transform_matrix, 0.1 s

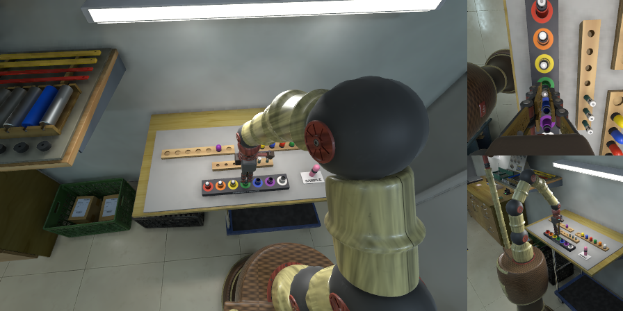R 443 155 100, -1 0 -100, 99 12 -1, 12. Camera 47 196 862, 55 2 -83, 3 -100 0
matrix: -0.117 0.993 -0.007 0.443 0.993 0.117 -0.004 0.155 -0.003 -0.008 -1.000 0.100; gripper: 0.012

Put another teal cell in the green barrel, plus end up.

matrix: -0.117 0.993 0.000 0.443 0.993 0.117 -0.004 0.155 -0.004 0.000 -1.000 0.085; gripper: 0.023
